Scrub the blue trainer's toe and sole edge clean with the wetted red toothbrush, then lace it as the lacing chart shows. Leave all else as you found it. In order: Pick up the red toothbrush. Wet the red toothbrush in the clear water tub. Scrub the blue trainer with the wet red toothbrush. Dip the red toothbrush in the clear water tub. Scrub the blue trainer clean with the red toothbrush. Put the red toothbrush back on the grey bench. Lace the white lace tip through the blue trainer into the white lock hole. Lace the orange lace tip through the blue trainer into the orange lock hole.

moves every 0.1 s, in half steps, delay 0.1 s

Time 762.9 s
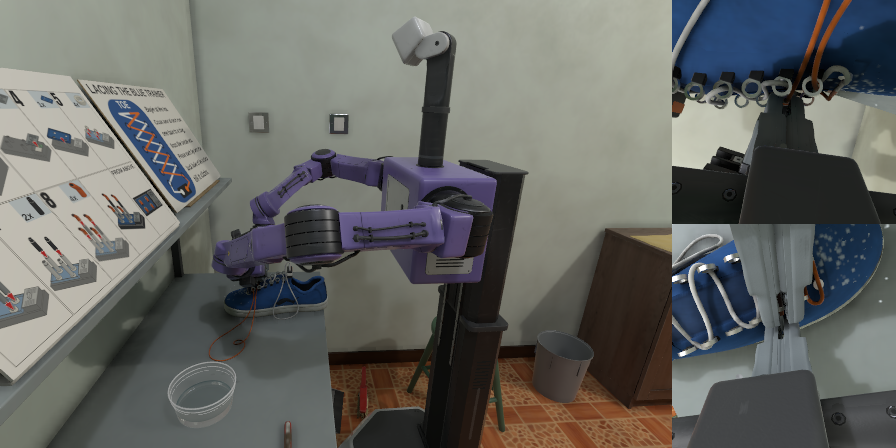C518 R446630490499594466400500503002e489555578 L445625485512563577401517502004e490556387

hold
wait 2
L501500502500502500510
L501500502500502500508
hold
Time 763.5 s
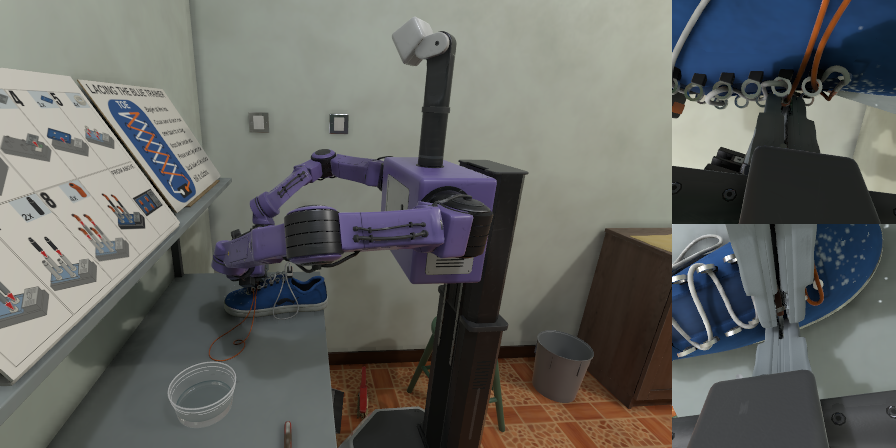C518 R446630490499594466400500503002e489555578 L445625485513563577401517503014e490556387

R502500499500500500500 L500500500
R502500503 L500500500
R503502510
R502504520
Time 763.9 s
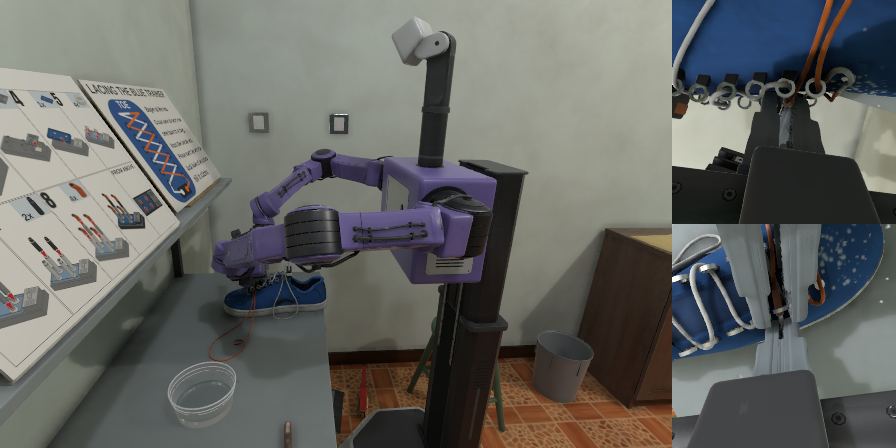C518 R446630490499594466400500503002e489555578 L445625485513563577401517503012e490556388

R501506529
R502508538
R503510545e525512529
R503512552
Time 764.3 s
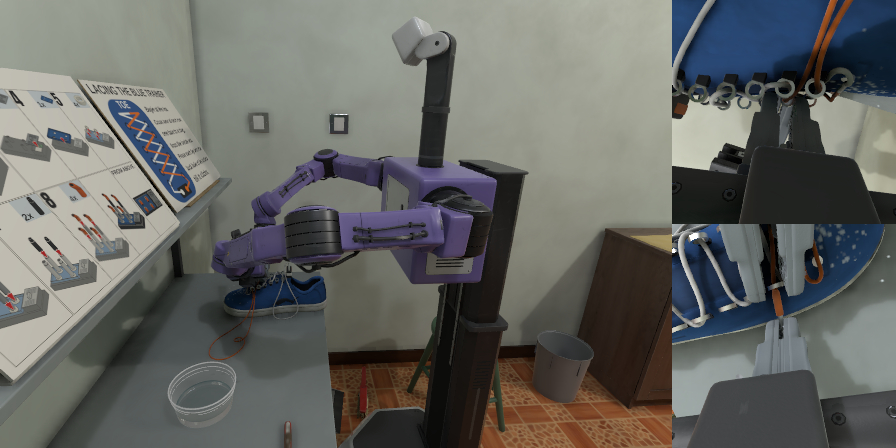C518 R446632496499594466400500503002e491555581 L445626485513563577401517503012e490556388

R502514558
R500500562503500500500
R499476560505502504500
R495438551513502508500
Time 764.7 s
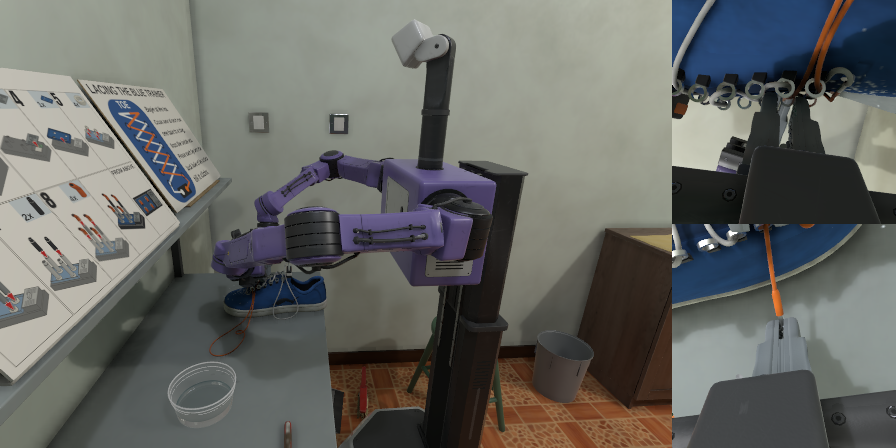C518 R446633505499594466400500503002e496557586 L445626485513563577401517503012e491556387

R487400537520504515500
R479372522526504519500e510448503
R479356515526506523500e506448498
R481350508521506526500
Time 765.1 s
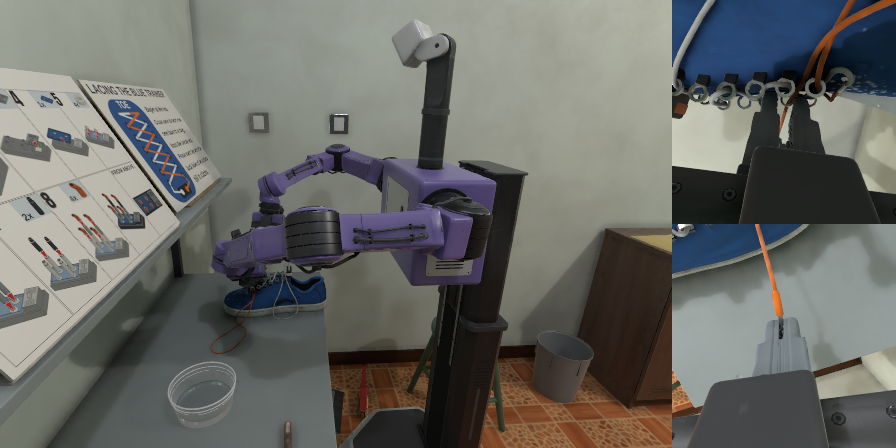C518 R444616512490597477401490505002e501551590 L445625485513563577402517503012e490556387

R486348505515506531500
R490346503509506533500 L500488497
R493346500506506533500 L497468492
R496346501504506534500e521460502 L493446487
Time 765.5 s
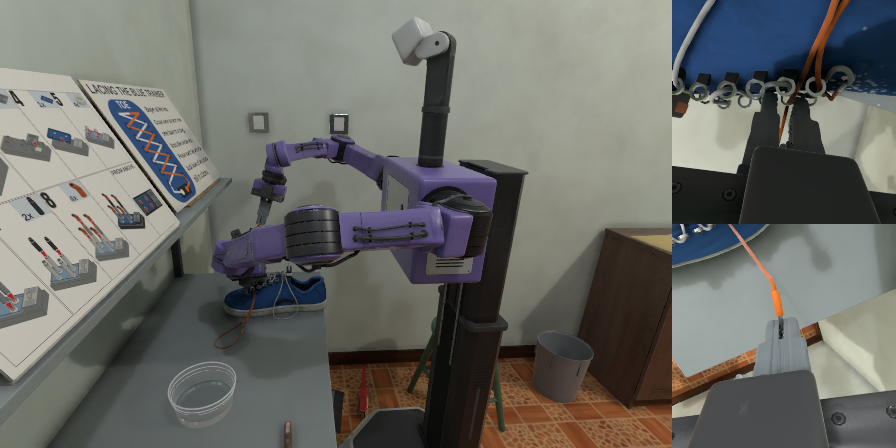C518 R441590513472595485404472507002e504542590 L445625485513563577402517503012e490556388

R497344500503506535500 L494436485500498500500
R496346501503506535500 L504432478501494504500e519458464
R496344501503506535500 L520432473501490512500e532448445
R496344501503506535500 L539430465502484520500e550436425
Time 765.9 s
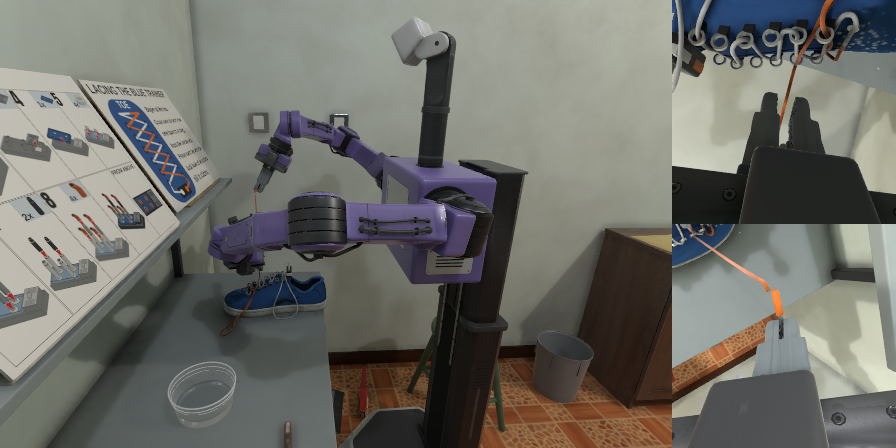C518 R440564513453587489412454509002e507535590 L445614482511563577401516501012e492550384

R496342498503504535500 L556430458503478528500e567424415
R497344500504504536500 L554440462503478525540e566432428
R499342498504506536500 L538462478503486515540e543458457
R498342501503506535500 L517484493502494506540
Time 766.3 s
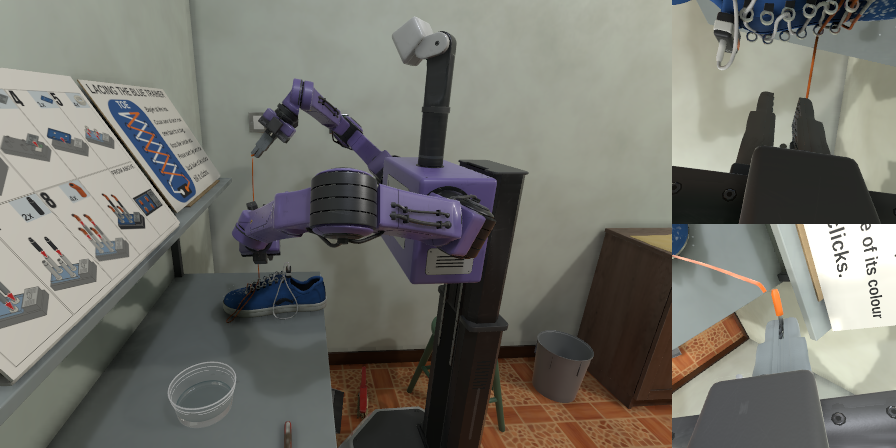C518 R440538513436576492423437510002e509527588 L453603476492562578401501489034e502538371

R494344502503506535500 L503498500501498502540
R494344502503504535500e509456471 L498502501500500500536
R498344501501506536500e507458468
R503352500502504533500e505462469
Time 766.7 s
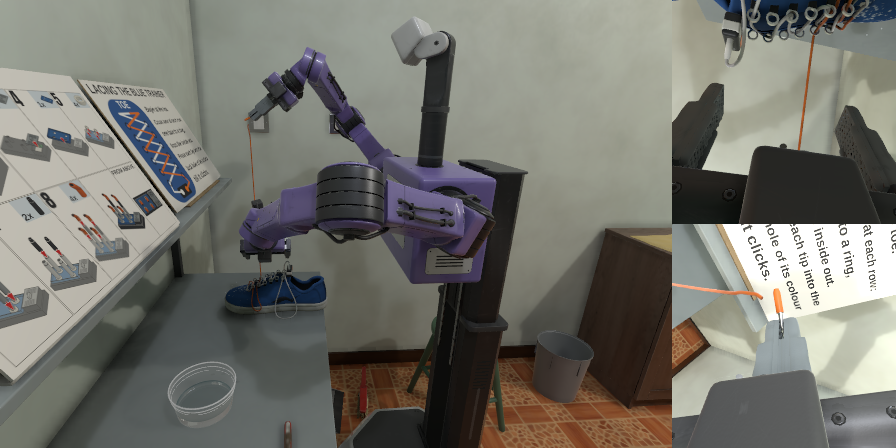C518 R439511513422562495438423511002e511518583 L454602475490561578401500487094e504536369

R502370503503504528500e506464471
R501396504501502519500e503470473
R499420508
R500444507
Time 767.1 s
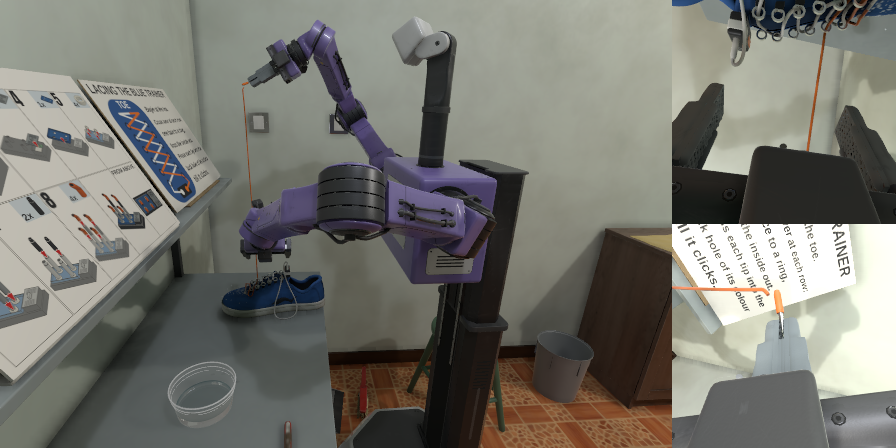C518 R439490513414551498449414511002e512512578 L454602475490561578401500488094e504536369

R501470504
hold
hold
hold
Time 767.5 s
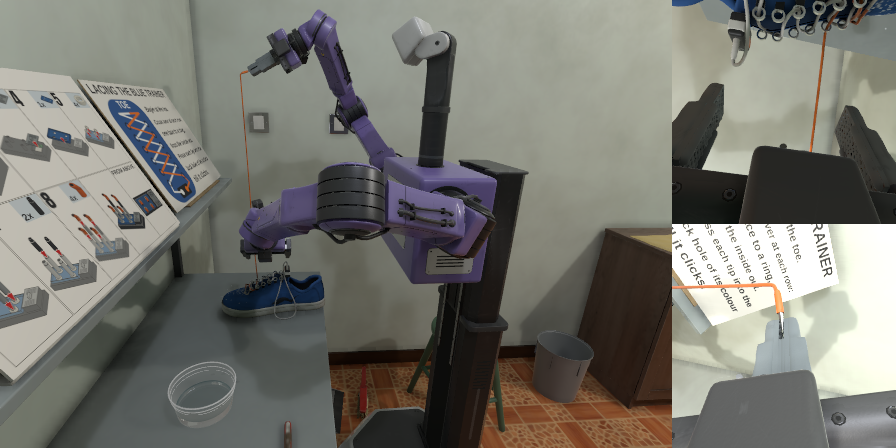C518 R439485514413549498451414511002e513510576 L454602475490561578401500488094e504536369

hold
hold
hold
hold
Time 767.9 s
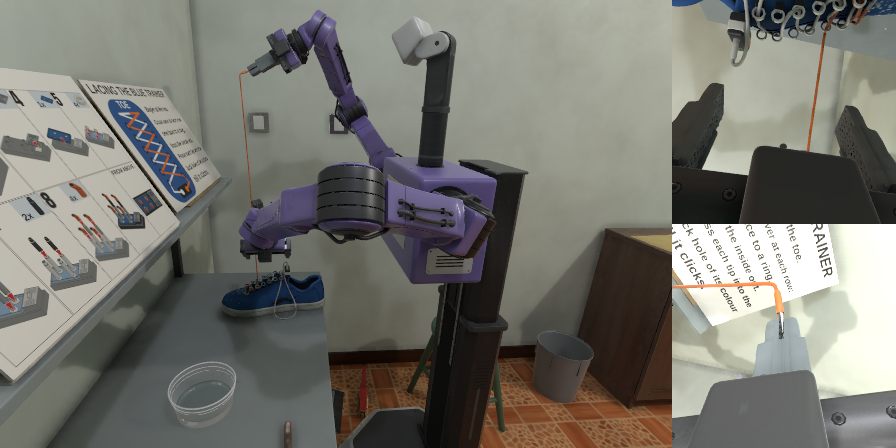C518 R439485514413549498451414511002e513510576 L454602475490561578401500488094e504536369

hold
hold
hold
hold
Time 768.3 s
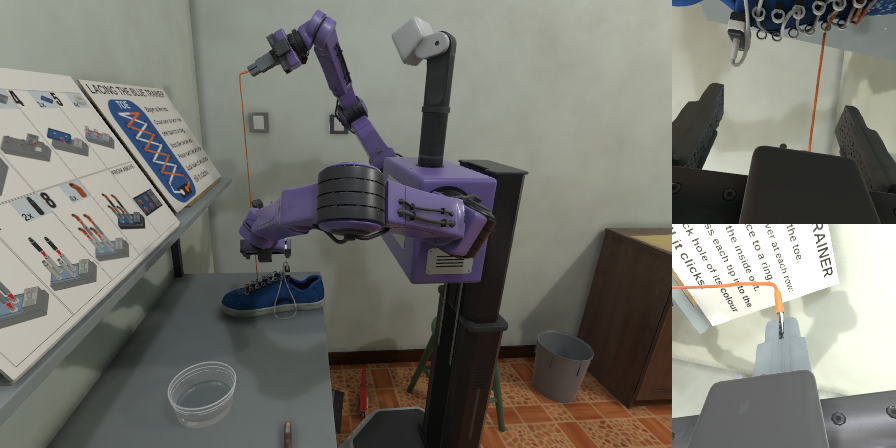C518 R439485514413549498451414511002e513510576 L454602475490561578401500488094e504536369

R486556500497502482500 L501504492492520516466
R473614500495502462500e479522505 L503510483483540532500
R460660499494504447500e470530507 L504514478478554545500
R457672499492502441500e464534504 L501516477478558548500
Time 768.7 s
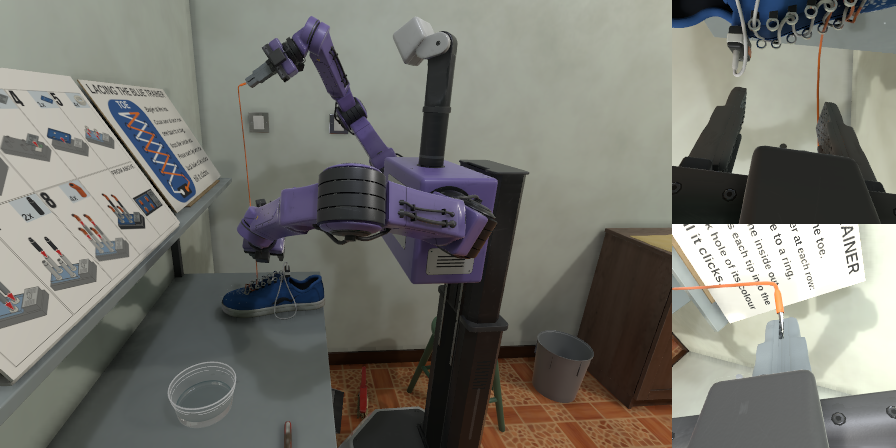C518 R436496514420560497441421513002e512511576 L454603474494565576401489501060e504536369

R460672499492504441500e461534501 L501516474476560549500
R464668501491504443500e460536499 L503514473475560547500
R468664511487512448500e464540504 L504514475475560547500
R472660523485520454500e472546513 L503514476475560547500
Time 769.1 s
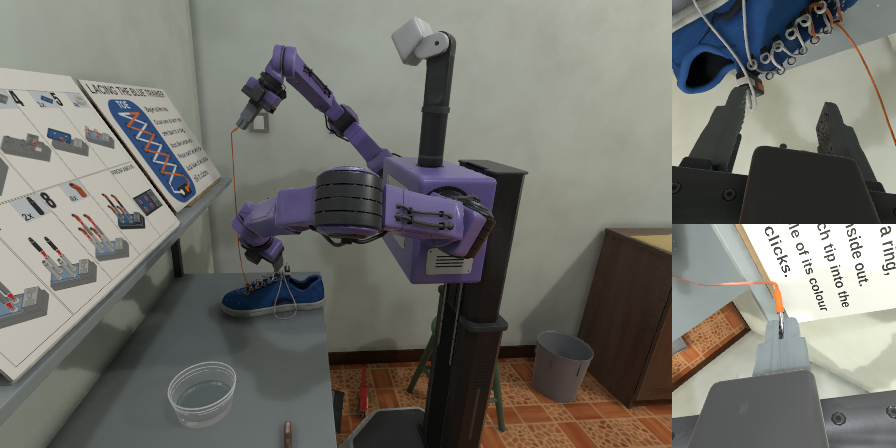C518 R429525514444583496418446518002e505517577 L455606469499574567415464538060e504537369

R476654542480532465500e487552529 L501516477478560548500
R480648558476544473500e500558542 L499514478478560548500
R485640575473556483500e517560554 L499514478479558550500
R492634585472566488500e529564561 L499516481481558548500
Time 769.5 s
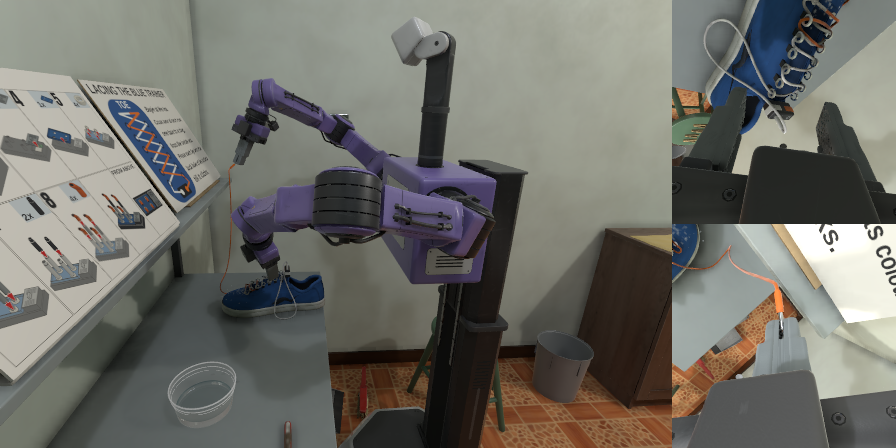C518 R425551521461592494415467540002e502525580 L455608465499582557446451569060e503537370

R500630586473572493500e536564560 L498516484483560549500
R510626579474576491500 L498518487485562548500
R524622564477576489500 L496520491488562548500
R541616547480576485500 L495522494489562547500
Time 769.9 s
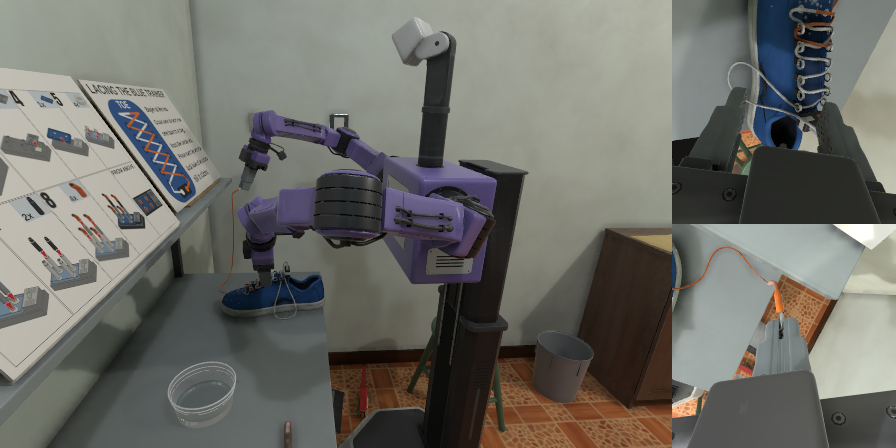C518 R425574535464593495439480577002e507536590 L454611463493586550490450586060e503538369

R560610528484576482500 L496522498492562547500
R574604514486576478500 L497522500495564548500e501536484
R583600502488578477500 L497524502497564547500e500544486
R586600497489578474500 L495526503498566546500
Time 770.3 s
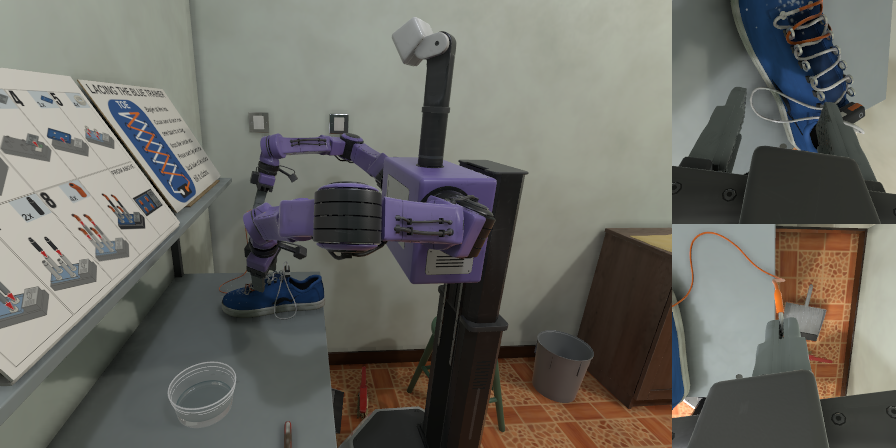C518 R435593540473596500477493597002e512542596 L454615462488586550535457583060e503542368

R588600496489578474500 L495526506498566546500
R588600496489576474500e510526510 L495526506498566546500
R583600489489576474500e507526510 L497526507498566546500
R575600478488576477500e497522502 L497526507498566546500
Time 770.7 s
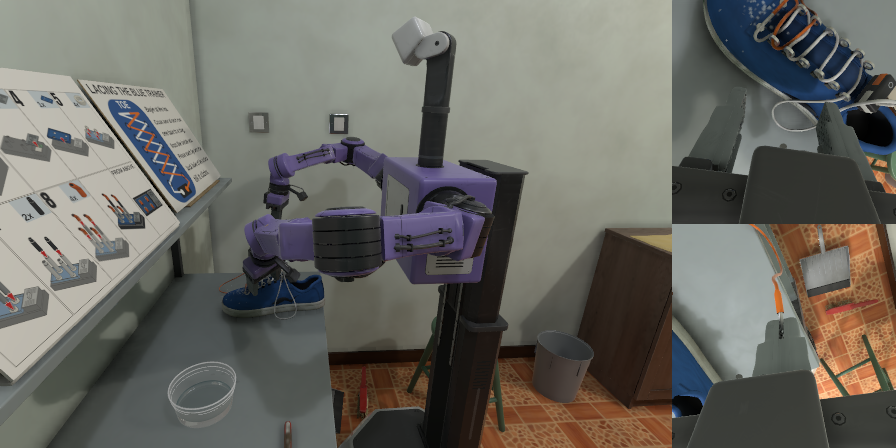C518 R450610540488599503523500597002e514545598 L453619463485583554574473562060e503549365

R556602458488578479500e470512485 L496526505498566546500
R535604438491580484500 L496524505499562543500
R512606417492580489500 L497518502499544530500
R497608406491580491500
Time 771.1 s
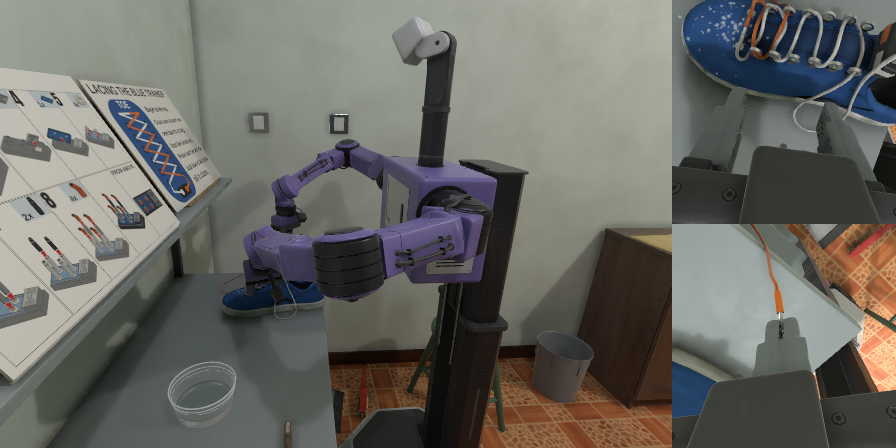C518 R459627532501600500564500577002e510547596 L452624464486580559596496529060e504557364

R492596403490572497500 L500502500
R495580407492562499500e426516435
R503554419494548502500 L501498502501500502500
R510534431496536501500
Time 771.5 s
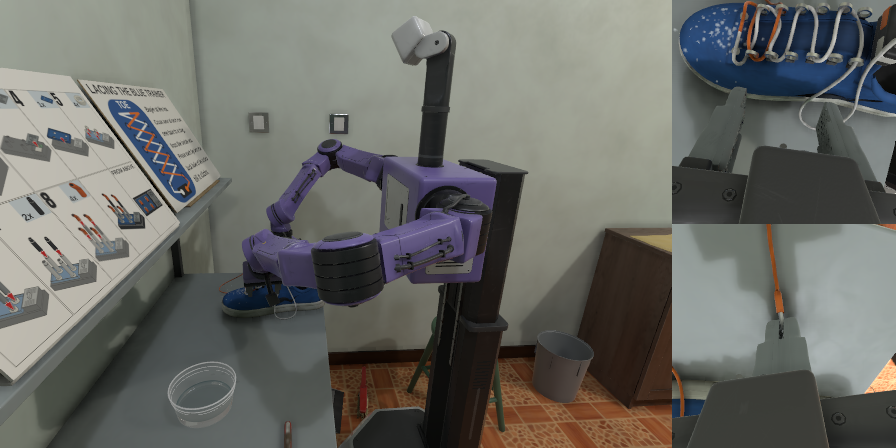C518 R458643517503600495589499545002e495547584 L452625464486579560597500523060e504559364

R509516454
hold
R501502492
hold
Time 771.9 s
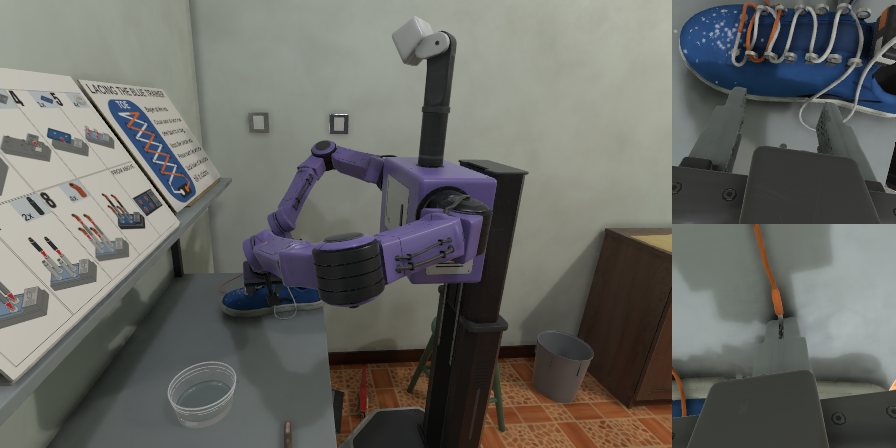C518 R460646509502600494594500533002e490548578 L452625465486579560597500523060e504559364

R500502500500500500500
hold
hold
hold
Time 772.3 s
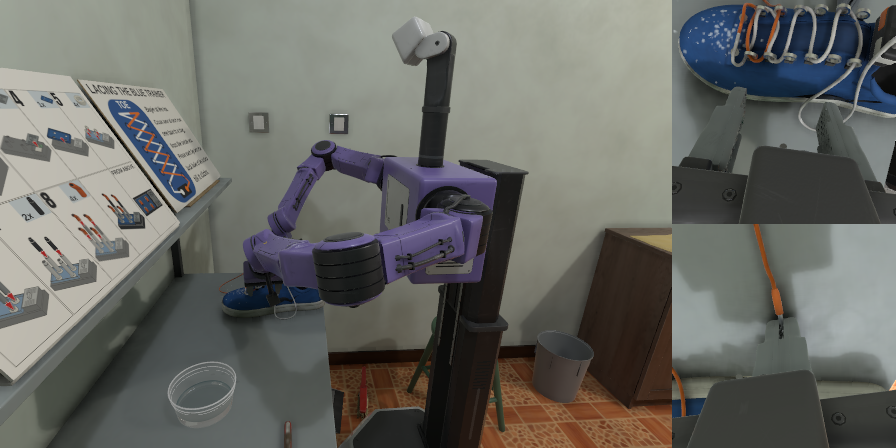C518 R460646509502600494594500533002e489548578 L452625465486579560597500523060e504559364

hold
hold
R500502500500500500512
hold
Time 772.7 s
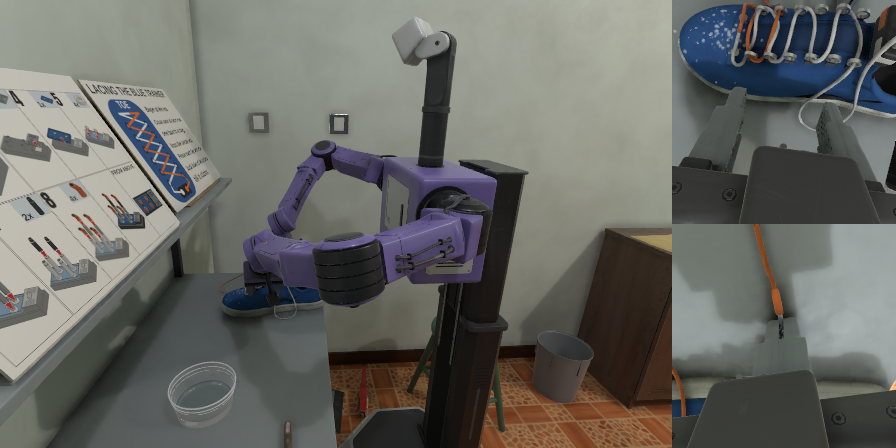C518 R460646509502600494594500533003e489548578 L452625465486579560597500523060e504559364

hold
hold
R500486503497500500526
R497464507494500499500
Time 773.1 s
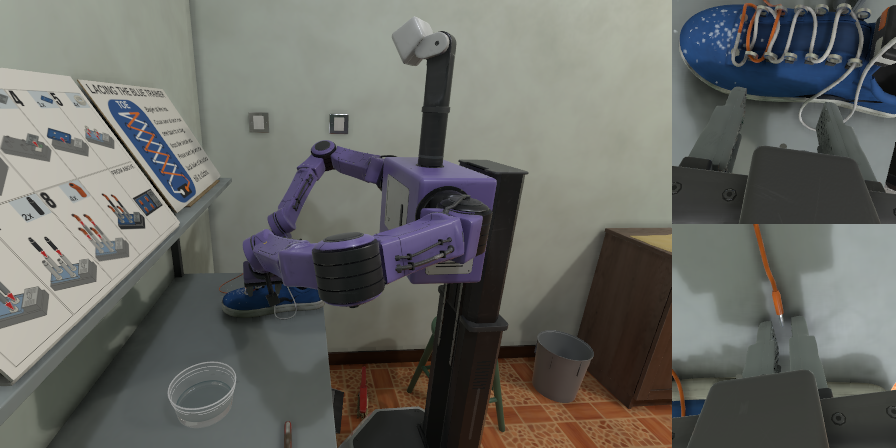C518 R460647509502600494594500533029e489548577 L452625465486579560597500523060e504559364

R493454515483500493500
R490458524463500487500
R487472534446500480500e573546578
R486478539435500478500e579558576
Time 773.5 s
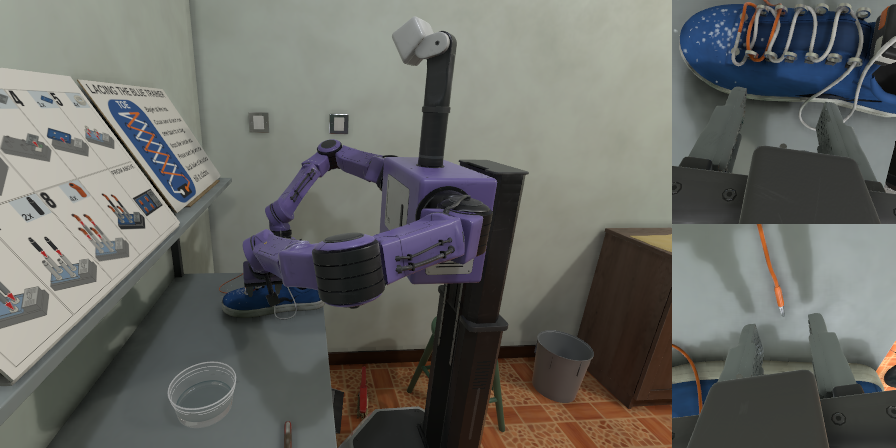C518 R459640512507598481594500533040e494548583 L452624464486579560597500523060e504559364

R486482542431500476500
R486480542429500477500
R485478540429500477500
R483476542429500477500
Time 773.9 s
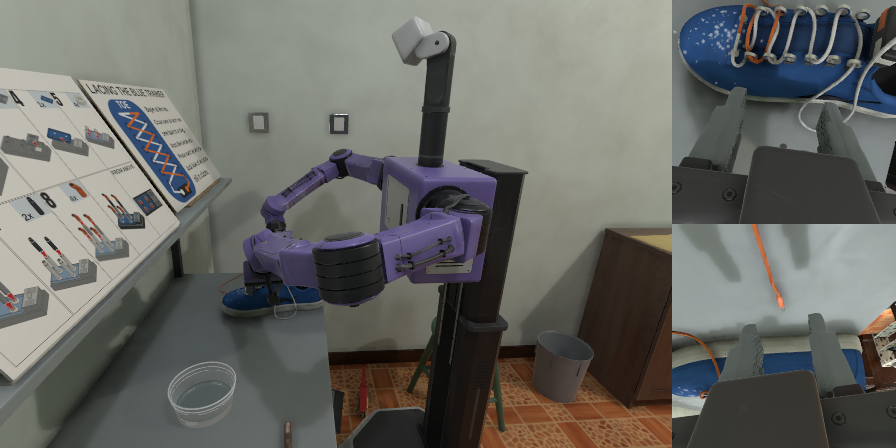C518 R456637519520581445594500534040e506557594 L452624465486579560597500523060e504559364

R486478535442500480500
R489486523462500488500
R496494508
hold
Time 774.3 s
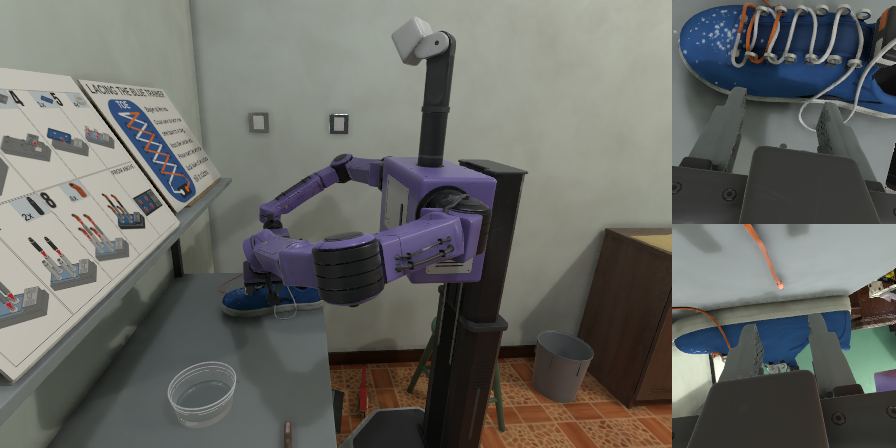C518 R454633524527558423594500533040e508561595 L452625465486579560597500523060e504559364

hold
hold
L500500500
hold
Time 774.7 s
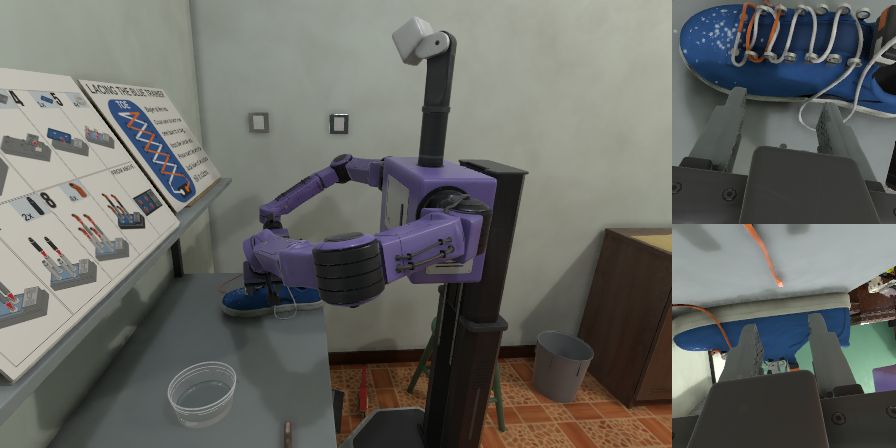C518 R454633524527557422594500533040e507562595 L452625465486579560597500523060e504559364

hold
hold
hold
hold
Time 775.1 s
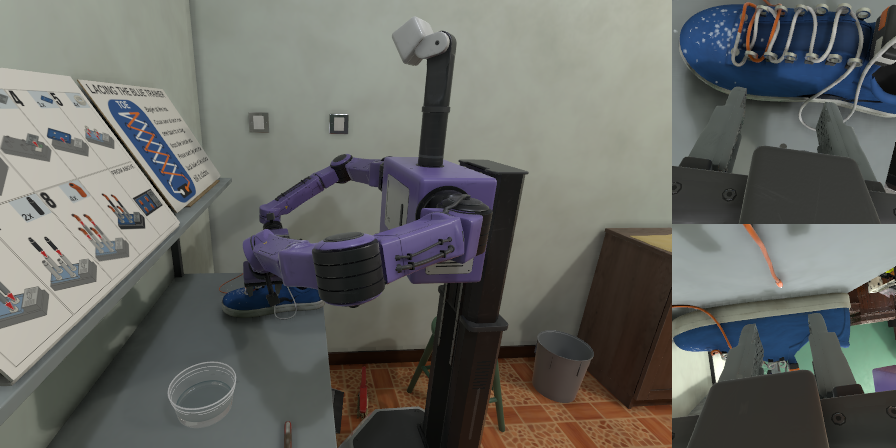C518 R454633524527557423594500533040e507562595 L452625465486579560597500523060e504559364

hold
hold
R506518481492498496474
R512536465485496493500
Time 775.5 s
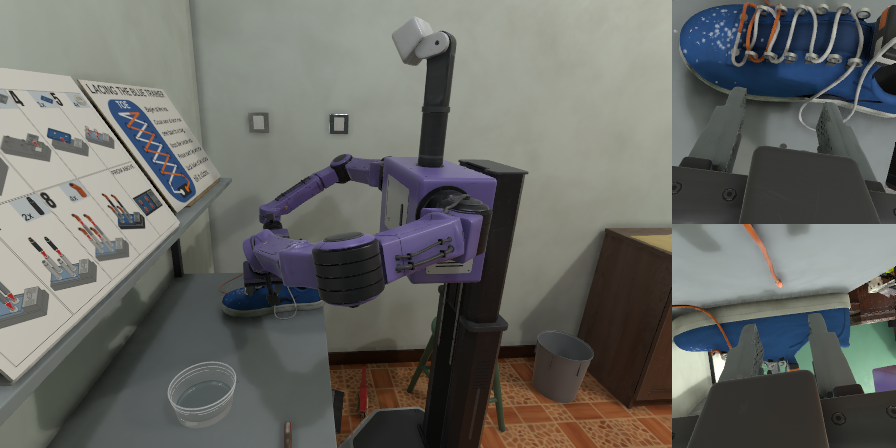C518 R454633524527557422594500533040e507562595 L452625465486579560597500523060e504559364

R515546455480496492500
R512544459481496494500
R511534470487498495500
R506524481
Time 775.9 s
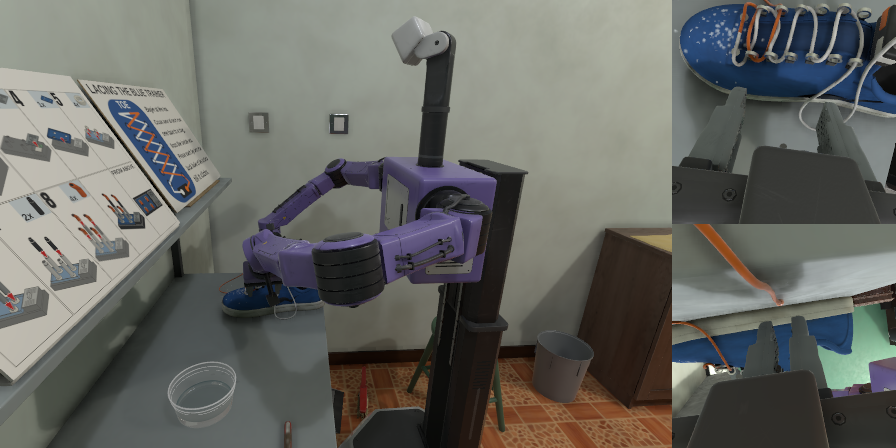C518 R456641517532547418593500536014e503566591 L452625465486579560597500523060e504559364

R503518490
R503514493
R502510496e503510500
hold
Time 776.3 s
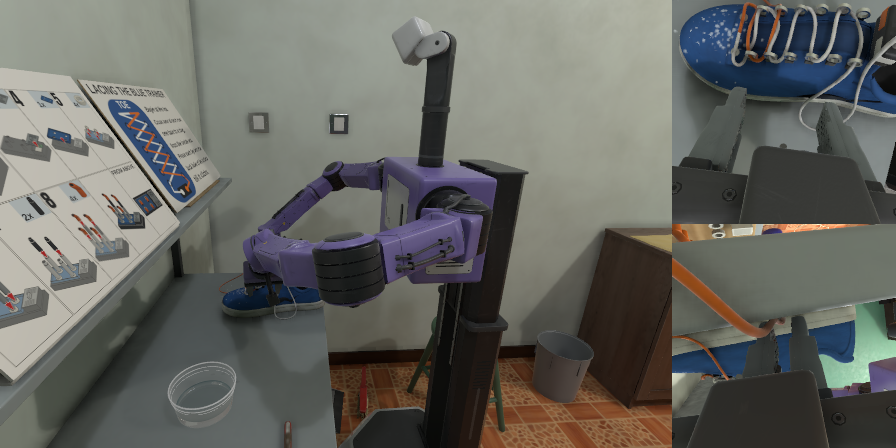C518 R457644515532545417593500536014e500568589 L452625465486579560597500523060e504559364

R500502500
hold
hold
R500502500500500500486
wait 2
